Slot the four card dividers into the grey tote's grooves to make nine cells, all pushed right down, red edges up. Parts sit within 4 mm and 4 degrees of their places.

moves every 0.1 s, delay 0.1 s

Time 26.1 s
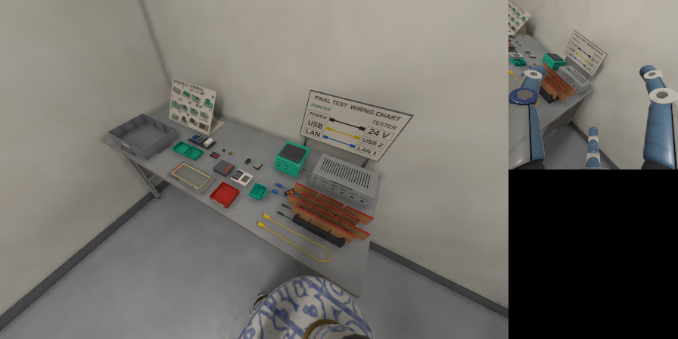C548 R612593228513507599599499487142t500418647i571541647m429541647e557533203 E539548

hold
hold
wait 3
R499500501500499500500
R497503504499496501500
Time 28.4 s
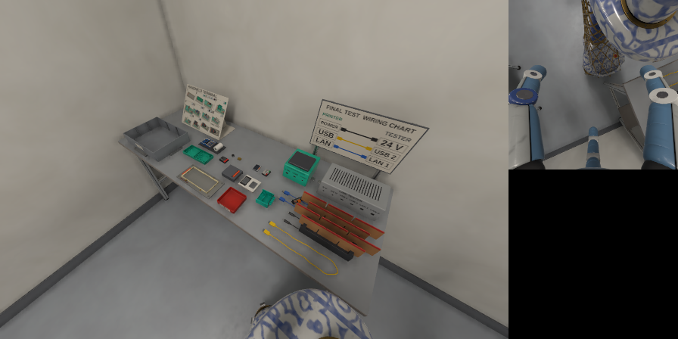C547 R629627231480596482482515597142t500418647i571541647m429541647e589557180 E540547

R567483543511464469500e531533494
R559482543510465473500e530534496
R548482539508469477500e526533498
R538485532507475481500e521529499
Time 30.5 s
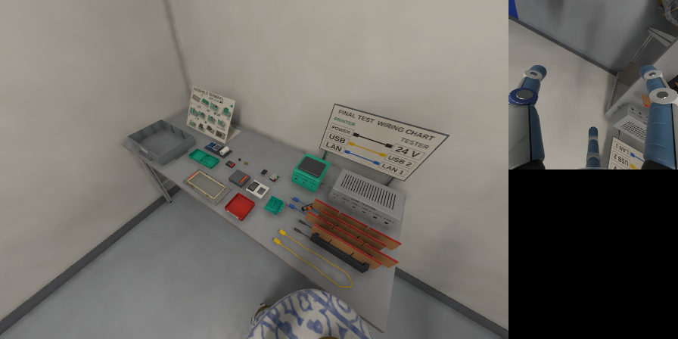C547 R665616257538592509430522568142t500418647i571541647m429541647e609578178 E540547

B504545503
B504548503
B505552504
B505555504
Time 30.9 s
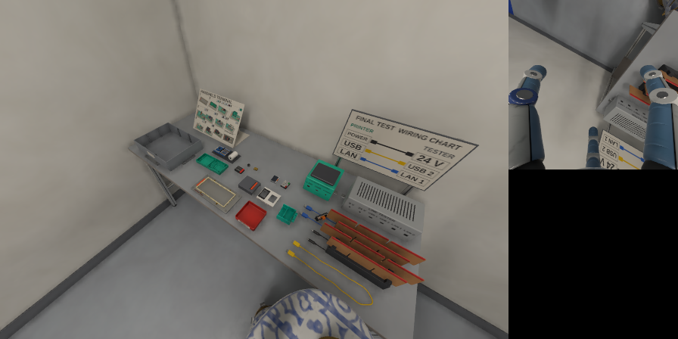C547 R665616257538592509430522568142t500418647i571541647m429541647e610578178 E540547

B505558504
B506560504
B506562504
B506564504
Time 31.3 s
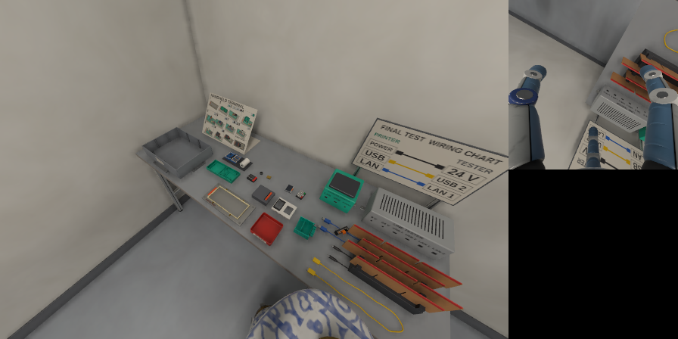C547 R665616257538592509430522568142t500418647i571541647m429541647e610578177 E540547

B506565504
B506565505
B506566505
B506567504
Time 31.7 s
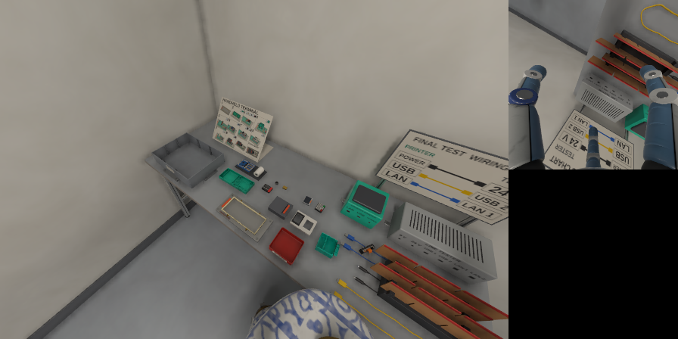C547 R664616257538592509430522568142t500418647i571541647m429541647e610578177 E540547

B506566504
B506565505
B506563505
B506563504
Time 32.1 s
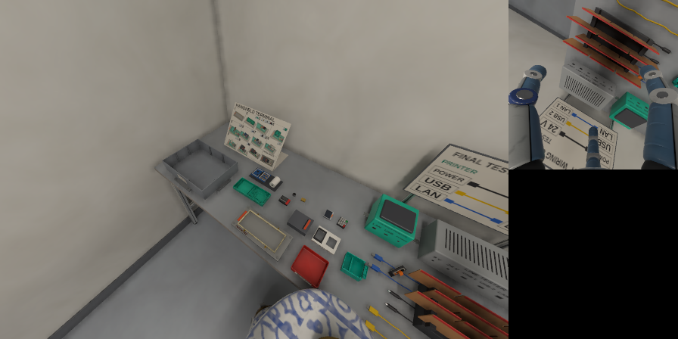C547 R665616257538592509430522568142t500418647i571541647m429541647e610578177 E540547

B505561504
B505558504
B505555504
B505552503
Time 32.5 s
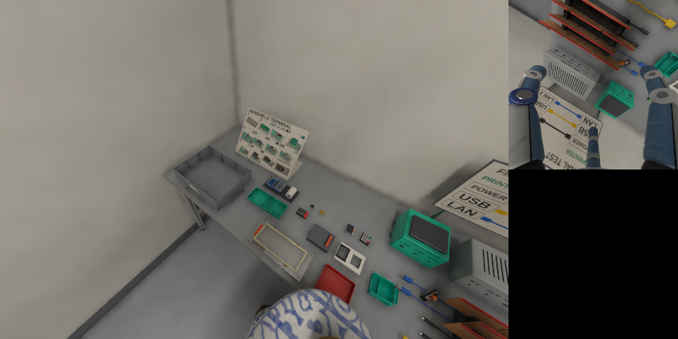C547 R665616257538592509430522568142t500418647i571541647m429541647e608578179 E540547

B505550503
B504547503
B504542503
B504538503
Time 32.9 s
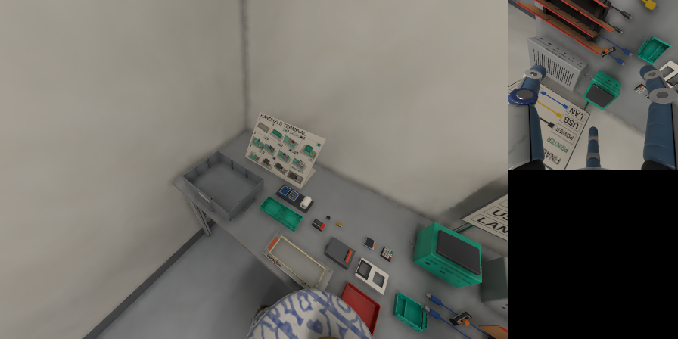C547 R665616257538592509430522568142t500418647i571541647m429541647e608578179 E540547

B503534503
B502529502
B502524501
B502519501
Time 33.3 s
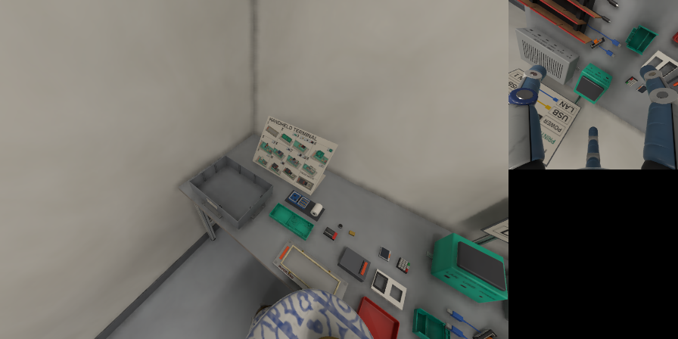C547 R665616257538592509430522568142t500418647i571541647m429541647e609578178 E540547

B502515501
B501509501
B500504500
hold
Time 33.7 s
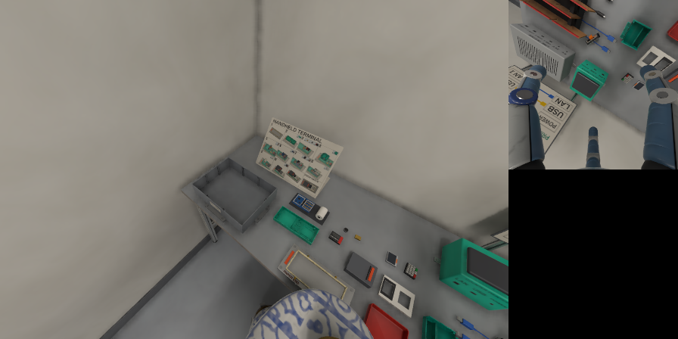C547 R665616257538592509430522568142t500418647i571541647m429541647e608578179 E540547

hold
hold
E495502
E475509
E444519
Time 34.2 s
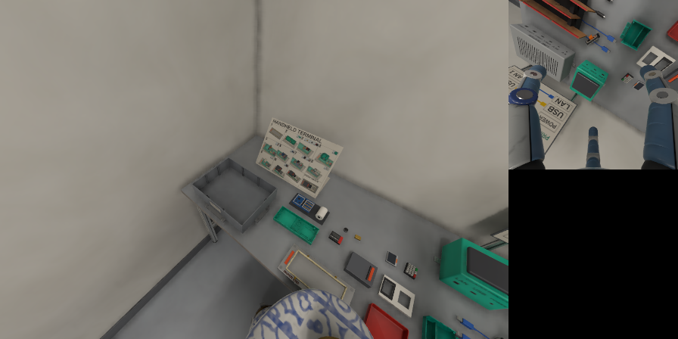C547 R664616258538592509430522568142t500418647i571541647m429541647e608578180 E540547

E409531
E383540
E371544
E376542
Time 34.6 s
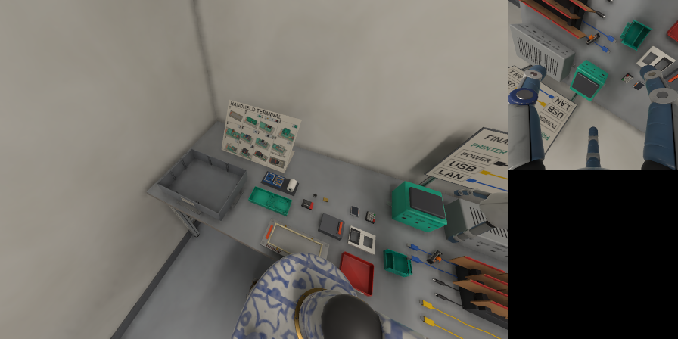C553 R648614308533592520413522543142t500418647i571541647m429541647e618576217 E522553

E398534
E433522
hold
hold
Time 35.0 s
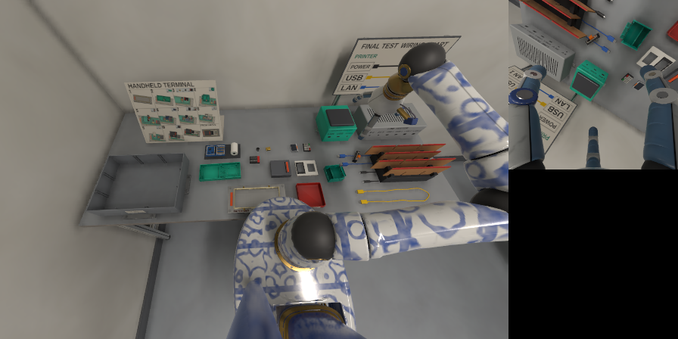C563 R595611372520592533402522498142t500418647i571541647m429541647e611574277 E494562

hold
hold
hold
hold
R510502499500504501500t500502500i499499500m501499500
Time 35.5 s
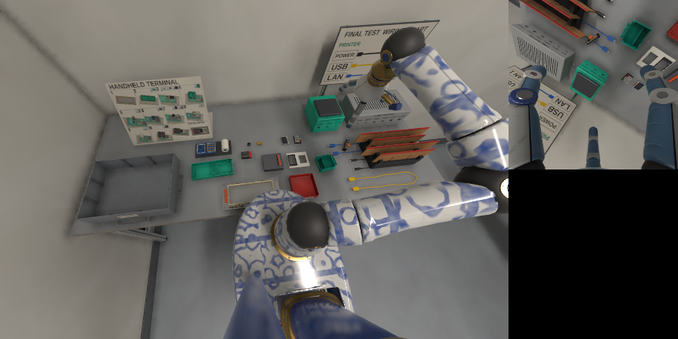C563 R591611374519592534403522495142t500418647i571541647m429541647e610573280 E493563

R522506498501510501500t500507500i494496500m506496500
R533509498501515502500t500512500i490494500m510494500
R541511497502518502500t500511500i490495500m510495500e504507493
R548514496502521503500t500509500i491495500m509495500e505510493
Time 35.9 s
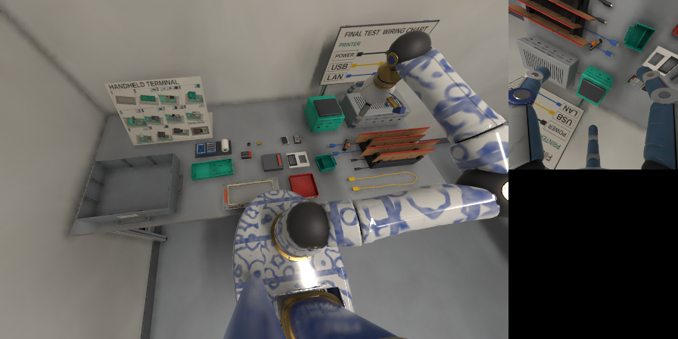C563 R602614374522592531402519511129t500428647i563536647m437536647e611575277 E493563

R552516496503524503500t500506500i491495500m509495500e504509495
R554517496503525502500t500504500i491494500m509494500e504509497
R554517496503525502500t500505500i491495500m509495500e504510499
R552519496503525502500t500507500i490495500m509495500e503510502
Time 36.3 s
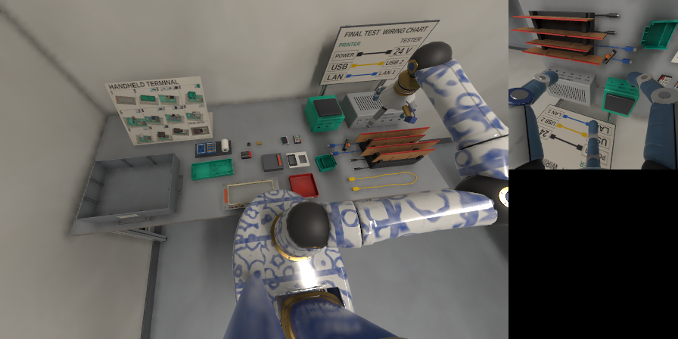C563 R621620372527593527409515539109t500435647i553531647m447531647e613578276 E493563

R551521496504525501500t500508500i490495500m510495500e503510504
R549521497504526500500t500508500i490494500m510494500e503511507
R548523497504526500500t500508500i490494500m510494500e503513510
R545525497504525500500t500508500i490494500m510494500e503514512
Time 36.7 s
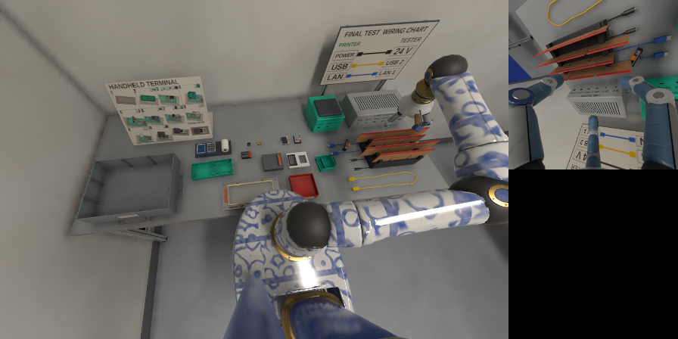C563 R646630371533592519433509574083t500445647i540524647m459524647e614585279 E493563

R543527497504525499500t500508500i489494500m511494500e502515513
R540530498504525499500t500510500i490494500m510494500e501516515
R534532499504524499500t500512500i495497500m505497500e501518517
R526532499504521498500t500512500i496498500m504498500e501517513
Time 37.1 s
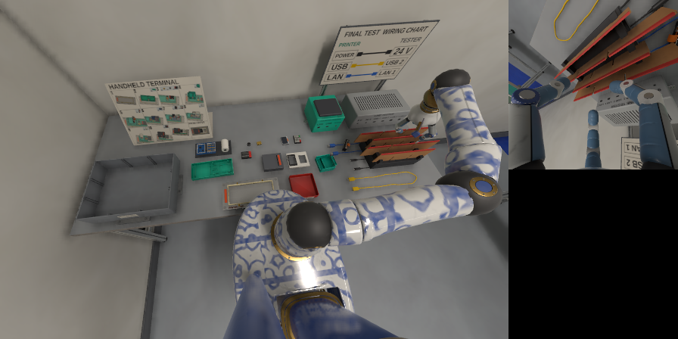C563 R662640369537592512459504591061t500455647i530517647m470517647e615589283 E493563

R518531499503518498500t500506499i498499499m502499499e500517510
R510526500502513498500t500507498i489494496m511494496e500514508
R505520501501509499500t500503500i500499500m501499500e499511505
R502511500501505499500t500504499i496498499m504498499
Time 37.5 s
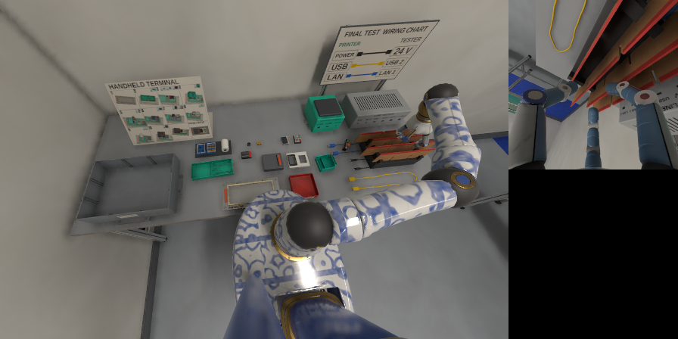C563 R670653369541591506484501599045t500466646i524514646m475514646e615596289 E493563

R500504500t500511497i489494496m511494496
Rt500501501i503502501m497502501
hold
hold
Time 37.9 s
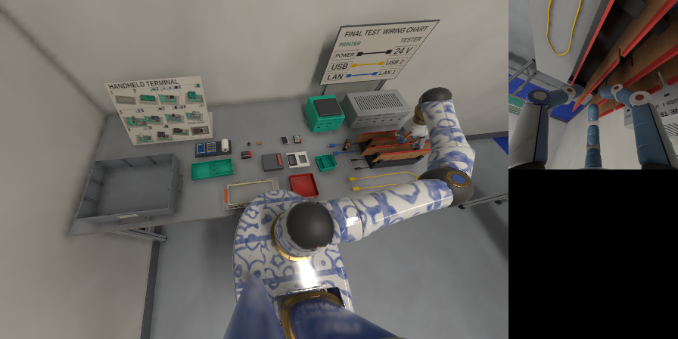C563 R671655369542591505489500599033t500473646i519512645m480512645e615598289 E493563

hold
hold
R499504503t500504500i498498500m502498500
R499508505500499500500t500506500i496497500m504497500
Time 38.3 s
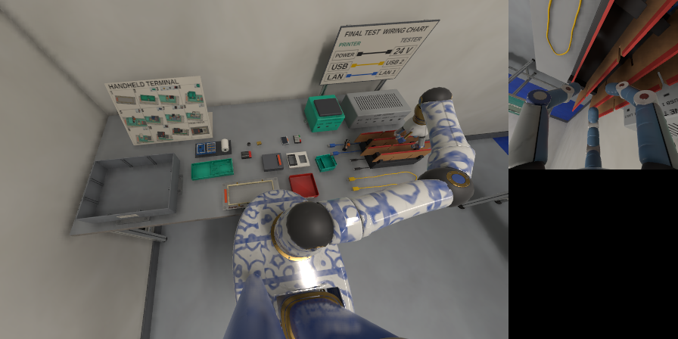C563 R671656369542591505489500599043t500470647i525515647m475515647e615598290 E493563

R499513505t500506500m504497500
R499515503500499500500t500506500i496498500m505498500
R499515501t500506500i496498500m505498500
R500513501t500506500i496498500m505498500
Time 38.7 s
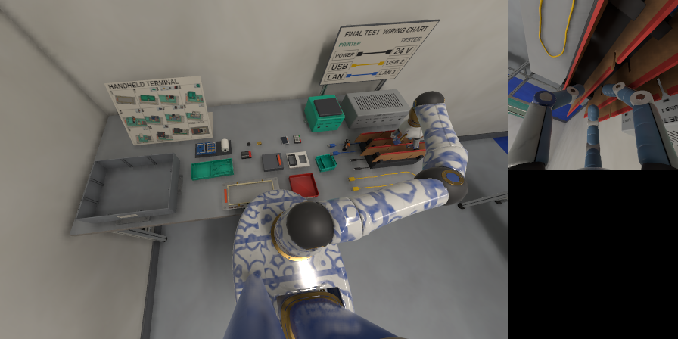C563 R670661371542591505487500599031t500477647i521512647m479512647e615600291 E493563

R500510500t500506500i496497500m504497500
R500506500t500506500i496497500m504497500
R500503499t500506500i495497500m504497500
Rt500506500i495498500m505497500
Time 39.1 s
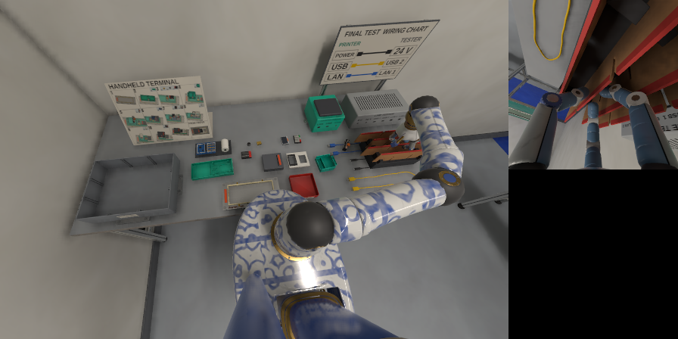C563 R670665371542591505487500599019t500485647i517509647m484509647e615602291 E493563

Rt500506500i495498500m505497500
Rt500501499i495497500m505497500
Ri495497500m505497500
Ri495497500m505497500
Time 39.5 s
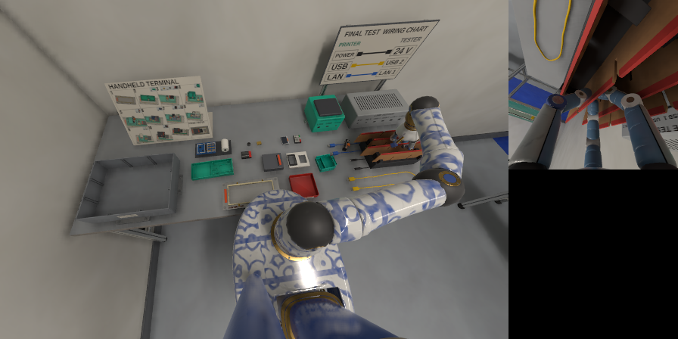C563 R670665371542591505487500599008t500488647i510506647m490506647e615602291 E493563

Ri495497499m506497499
Ri495497499m505497499
Rt500510495i488493493m512493492
Rt500520488i478487482m523487481
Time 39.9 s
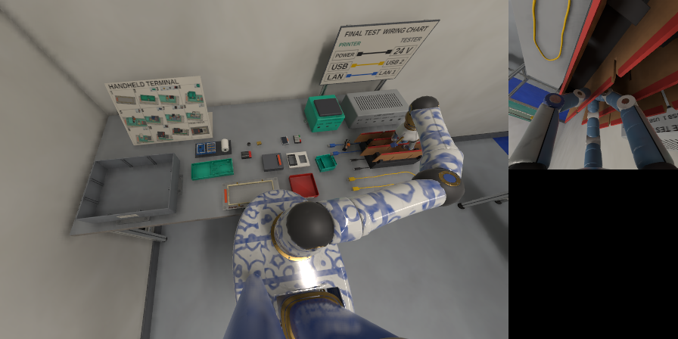C563 R670665371542591505487500599003t500487647i507504647m494504648e615602291 E493563

Rt500527483i470483472m531483471
Rt500525484i471484473m529483472
Rm529483473
hold
R500496501
R500492501
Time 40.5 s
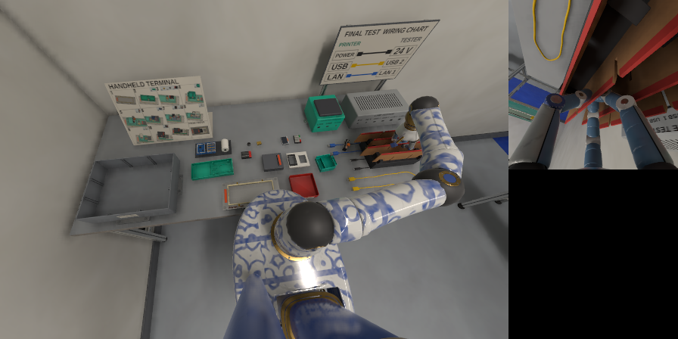C563 R670665371542591505487500599000t500490646i505503645m495503646e615602291 E493563

R500484500e500496499
R500477500
R500471500i472484474
R499467500
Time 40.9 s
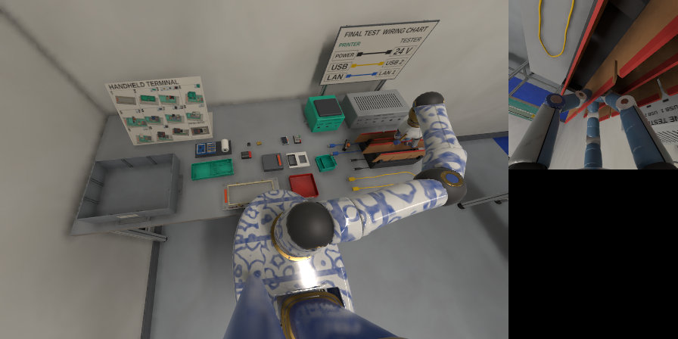C563 R670658371542591505487500599000t500490646i505503645m495503646e615598291 E493563

R499468500
R500474500e498491503
R500483500e499496503
R500489500
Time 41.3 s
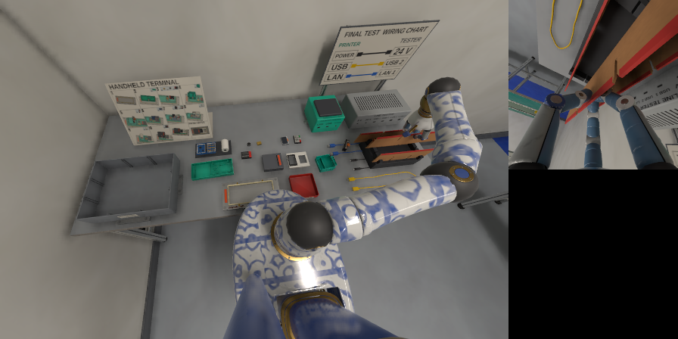C563 R670647371542591505487500599000t500490646i505503645m495503646e614593291 E493563

hold
R500498500
hold
hold
R488497499500497500500
